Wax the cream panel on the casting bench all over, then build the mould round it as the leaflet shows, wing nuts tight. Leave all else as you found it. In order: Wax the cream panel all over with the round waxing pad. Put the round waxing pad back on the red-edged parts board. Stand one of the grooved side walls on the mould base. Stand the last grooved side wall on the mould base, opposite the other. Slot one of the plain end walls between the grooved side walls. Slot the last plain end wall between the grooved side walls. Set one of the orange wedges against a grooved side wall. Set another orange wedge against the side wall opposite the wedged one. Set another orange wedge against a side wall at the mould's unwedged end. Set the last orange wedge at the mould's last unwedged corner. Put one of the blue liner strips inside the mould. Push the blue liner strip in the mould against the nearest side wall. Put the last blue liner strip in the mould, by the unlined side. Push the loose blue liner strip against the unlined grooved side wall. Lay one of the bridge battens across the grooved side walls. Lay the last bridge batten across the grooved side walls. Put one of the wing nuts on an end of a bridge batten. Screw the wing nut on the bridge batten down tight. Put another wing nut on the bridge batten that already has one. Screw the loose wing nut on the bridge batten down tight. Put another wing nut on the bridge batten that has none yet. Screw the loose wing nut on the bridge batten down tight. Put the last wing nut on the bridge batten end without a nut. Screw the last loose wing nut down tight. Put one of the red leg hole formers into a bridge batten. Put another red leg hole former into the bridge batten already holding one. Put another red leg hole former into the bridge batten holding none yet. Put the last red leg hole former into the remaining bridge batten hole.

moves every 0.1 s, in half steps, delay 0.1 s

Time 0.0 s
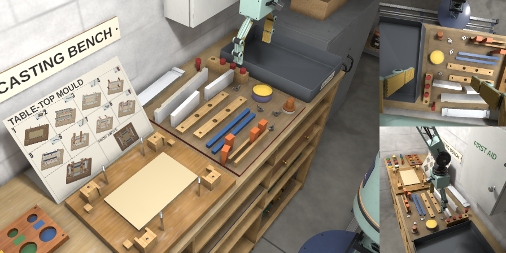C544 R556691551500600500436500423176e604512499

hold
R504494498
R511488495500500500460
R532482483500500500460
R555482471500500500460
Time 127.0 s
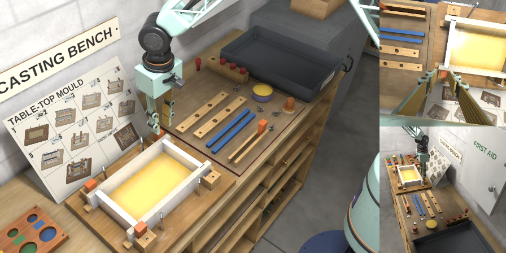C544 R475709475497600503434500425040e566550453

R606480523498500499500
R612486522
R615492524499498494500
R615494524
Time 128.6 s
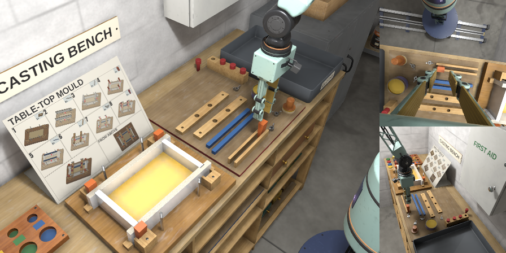C544 R561712492498600499436498423043e614525462

R504528500
R500518500
hold
R499502502501500498500
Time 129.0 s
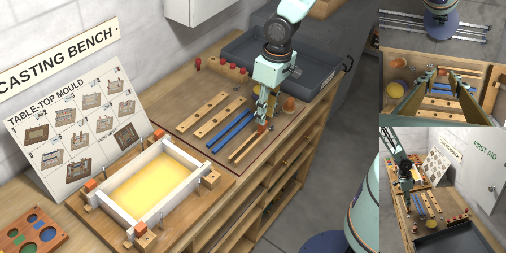C544 R563716492499600500436499423043e610527465

hold
hold
R500508500
R500516500
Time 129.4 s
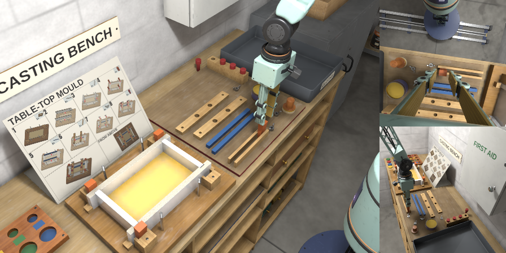C544 R563716493500600500436500423043e610527465

R497528501
R499534502
R499530502
R500518500
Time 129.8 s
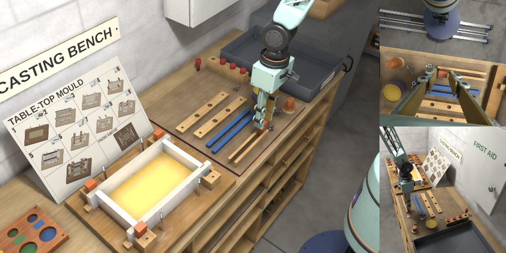C544 R562722493500600500436500423043e605530468

R500506500
R500502500
hold
R501500498500500500479
hold
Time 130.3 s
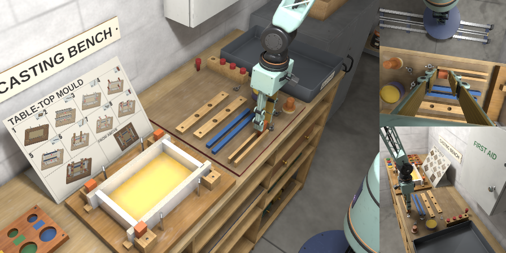C544 R562724493500600500436500423043e603531469

hold
hold
hold
hold
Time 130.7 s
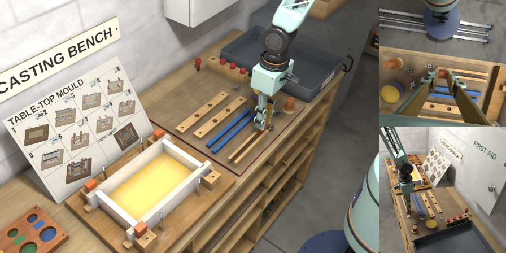C544 R562724493500600500436500423029e603531469

R500498500
R500488500
R498472499
R495448497
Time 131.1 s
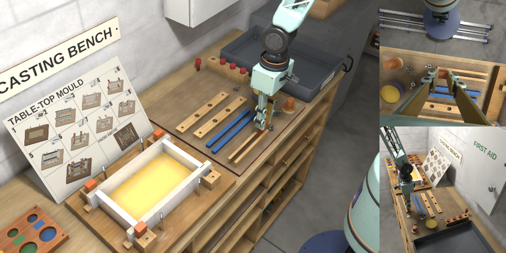C544 R562723493500600500436500423028e603530469

R490432489
R472424470500500500500
R454428446502500501500
R437440428
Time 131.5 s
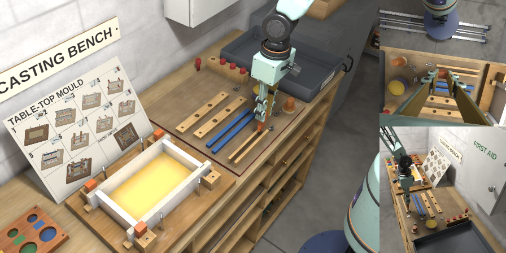C544 R560710490499600501436500423028e614525461

R430454420501500503500
R423468417
R423476413497502505500
R420482410497502505500
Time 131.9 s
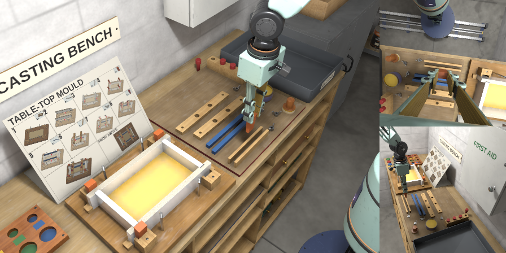C544 R546700475500600504435503424028e615522449

R421488412498500506500
R421494412498500506500
R420500410
R421508412497500505500
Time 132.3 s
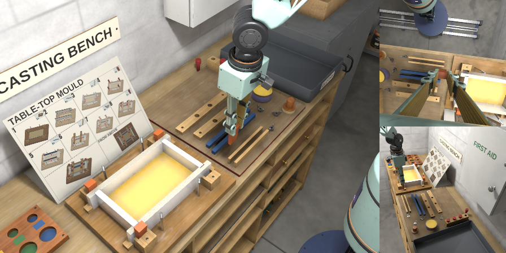C544 R530697457497600506434503425028e609524441

R425514416498500506500
R440524431
R456532450497500505500
R476538475
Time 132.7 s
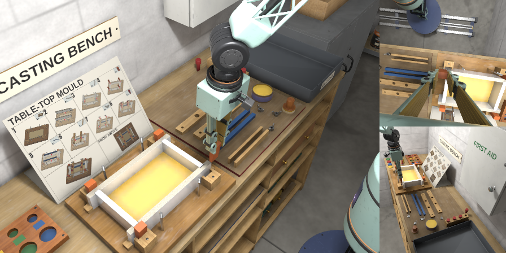C544 R516699441496600507434503425028e599528433

R490536489
R499528497
R500518500
hold
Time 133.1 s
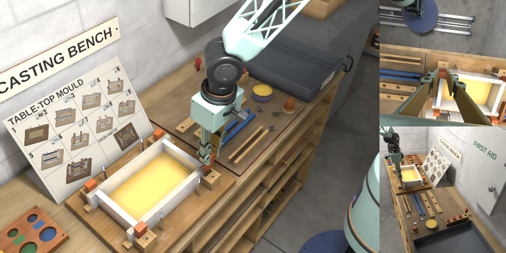C544 R513706437495600505434500425028e593531432

hold
hold
R500508500
R499518502
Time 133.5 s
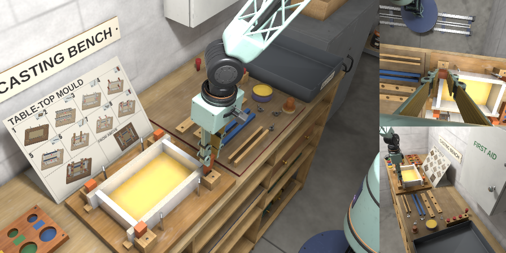C544 R513707437494600505434500425028e592531432

R499526502
R502530501
R499536502502500501500
R496544502
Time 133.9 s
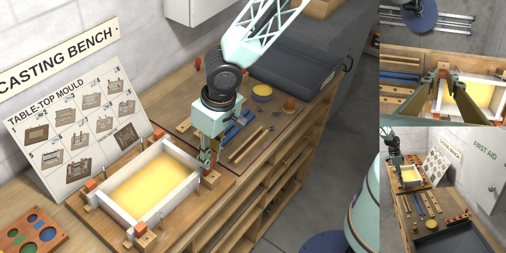C544 R513711438494600505434500425028e589533433

R496548502
R496546502
R499540502
R500536500
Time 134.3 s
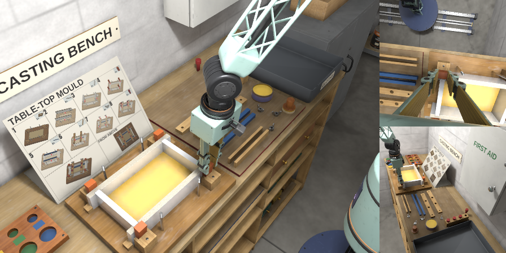C544 R512718438494600506434501425028e584536432

hold
hold
R501522498
R501512498
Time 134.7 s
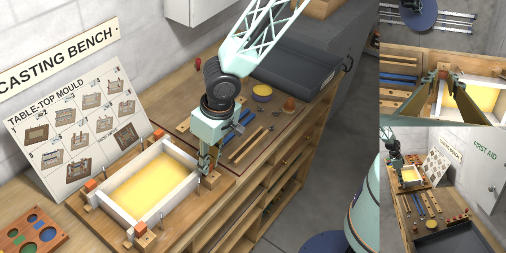C544 R512718438494600506434500425028e583536433

R501504498
R501498498500500500511
R501496498
hold
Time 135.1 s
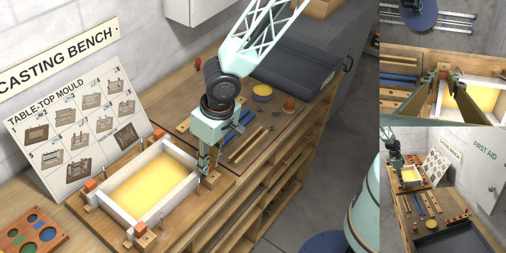C544 R512718438494600506434501425036e583536433

hold
R500496500
R500486500
R499474502
R502468508500502500500
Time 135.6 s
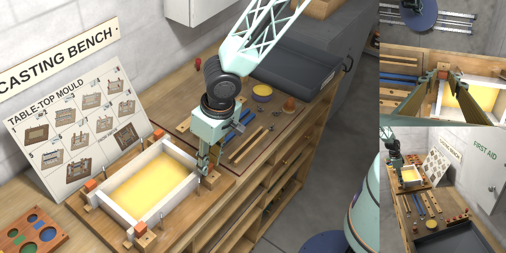C544 R512717438494600506434500425040e585535432

R508468517498504499480
R513476525498514499500
R514486533498524499500
R517496540498532499500
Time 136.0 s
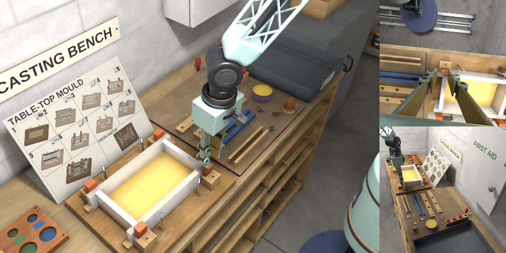C544 R514710441494600505431500428030e590532434

R520500546497536501500
R522500547497540501500
R522502547498540499500
R522504547498540499500
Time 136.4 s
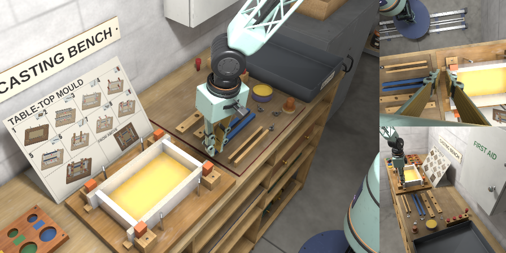C544 R518710450495600504415498447020e592531439

R524506548498540499500
R524506548498540499500
R521508549498540499500
R522508547500540500500
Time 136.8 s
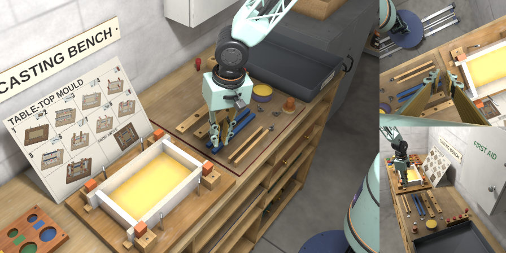C544 R522711460496600503404497473020e594531445

R522510547500540500500
R522510547499540497500
R521512549499538497500
R521514549501538498500
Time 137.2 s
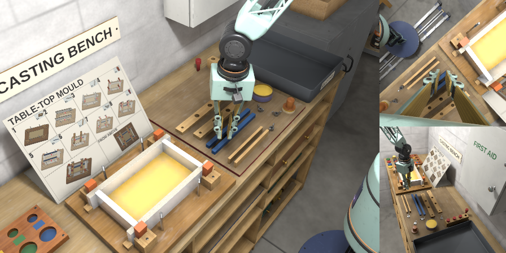C544 R527713469497600502400497502020e594531451

R525514547500540500500
R522516547500540500500
R524516548499540497500
R522520547499540497500
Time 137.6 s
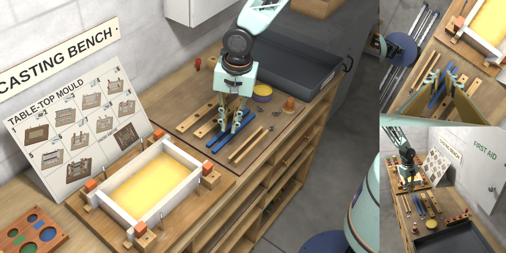C544 R531716479498600501405498530020e594532457

R521522549499540497500
R520524546501538498500
R518526542501532498500
R518534538501522498500
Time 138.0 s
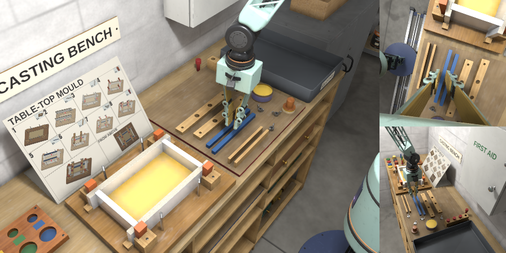C544 R536720489500600499417500556020e593535465

R516540534503512499500
R510542521
R505536508
R502524501
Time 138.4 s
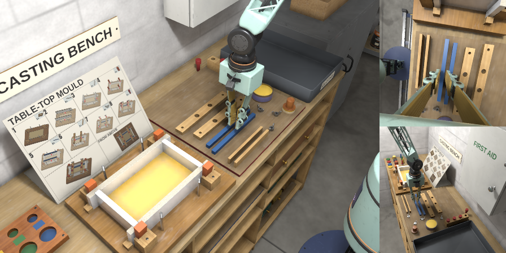C544 R539728496500600499424500565020e588539471

R500516500
hold
hold
hold
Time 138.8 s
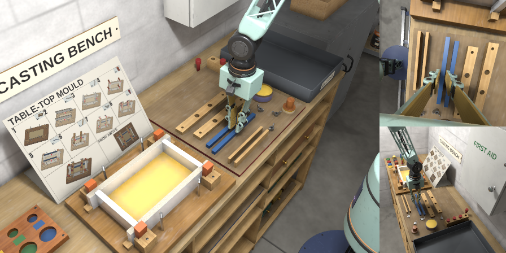C544 R539732496500600500423500564020e585541473

R500500500
R500502500
R500508500
R498514499
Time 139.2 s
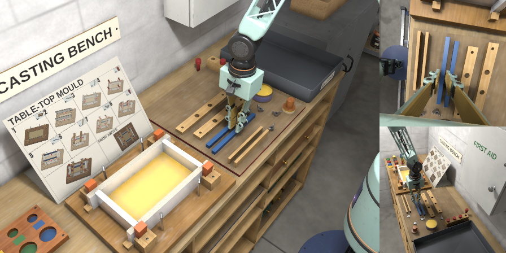C544 R539732496500600500423500564020e585541473

R497524501
R500528500
R500526500
R500518500
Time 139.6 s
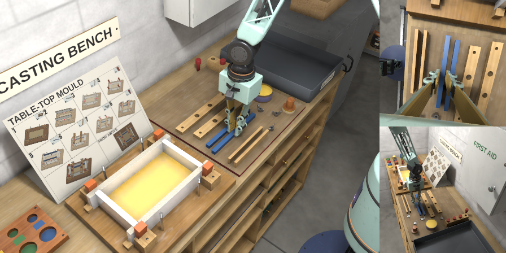C544 R539737496500600500423500564020e582544474

R500508500
hold
R500504500498500499489
hold
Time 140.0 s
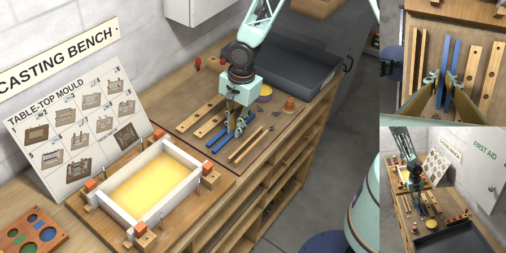C544 R539738496500600501423499564020e581545475

hold
hold
hold
hold
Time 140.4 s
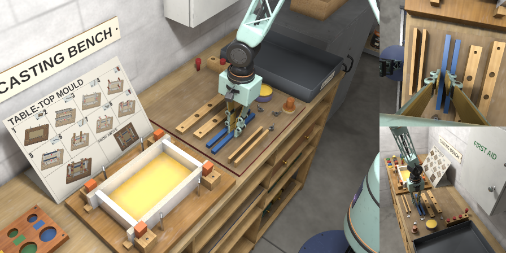C544 R538738496500600500423500564015e581545475

R501496498
R500484500500502500504
R496462495
R486436489
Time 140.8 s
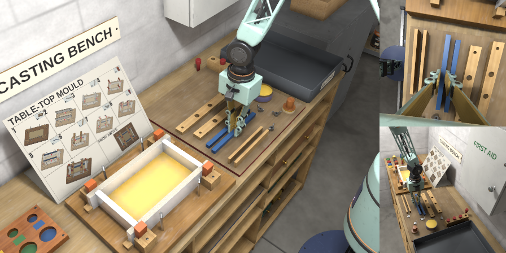C544 R539736496500600500424500565014e581544475

R467424474
R446426458
R429438445
R420446437
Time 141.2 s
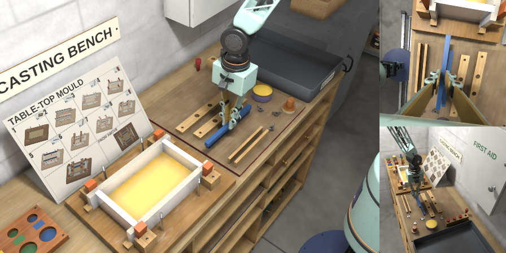C544 R531721490500600501424500565014e589537466

R415458433
R414466430
R412474429
R411478428
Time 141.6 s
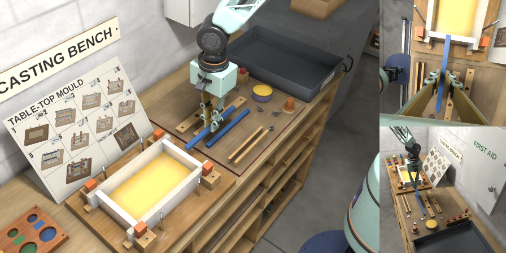C544 R514712476501600501424500565014e586537456

R409482430
R408484429498502503500
R408490429
R409494427
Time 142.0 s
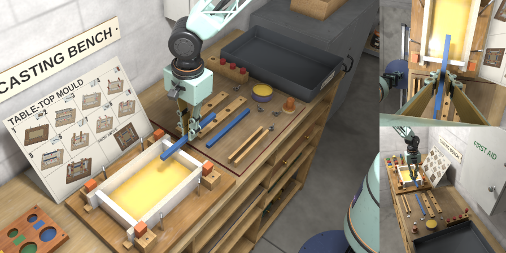C544 R495708462501600501425500566014e578540448

R409496427
R409500427
R408506429
R410512433
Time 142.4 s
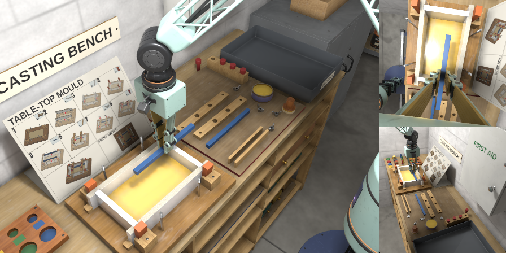C544 R477707447502600501425500566014e568547440

R424518441
R441526455498502503500
R465532473
R485534490
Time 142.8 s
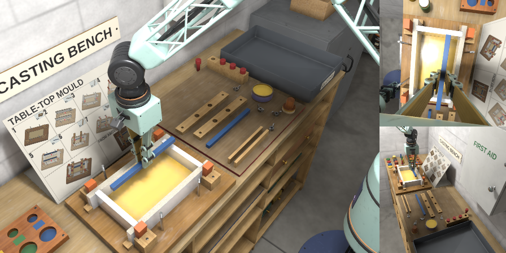C544 R462711436502600501425501566014e557556434

R497530498
R500520500
R500512500
hold
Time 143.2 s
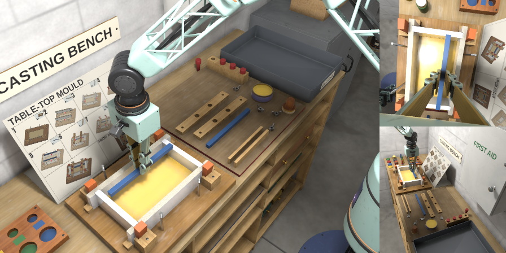C544 R461716435500600500425500566014e554559434

hold
hold
R500506500
R502512501497498501500
R502518501
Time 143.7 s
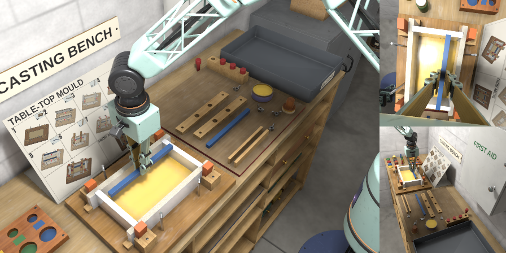C544 R461717435500600500425500566014e554559434

R500520500
R500532500
R500542500
R500544500
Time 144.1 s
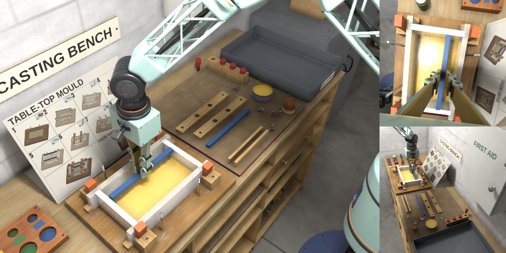C544 R461722435500600499425501566014e552561434

R500538500
R500528500
R500518500
R500508500
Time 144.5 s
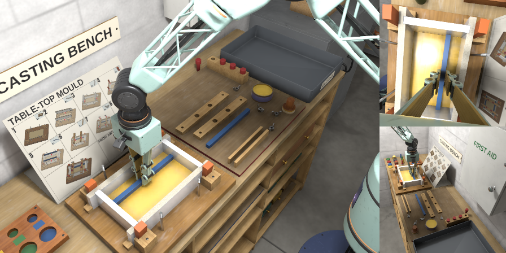C544 R462730435500600499425501566014e548565434

hold
hold
hold
R500504500500500500510
